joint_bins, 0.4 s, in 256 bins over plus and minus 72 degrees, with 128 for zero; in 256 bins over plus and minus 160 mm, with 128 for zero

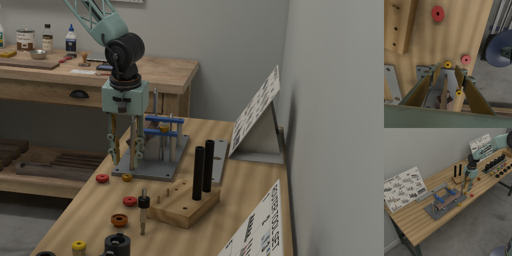R joints 29 30 107 14 44 76, 680 -292 931, 7 16 -98, -91 42 0, 50. Torso joints 13. Camera 386 -1909 1558, 28 91 -30, 96 -27 6

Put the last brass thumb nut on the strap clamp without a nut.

128 129 129 129 126 127 72 128
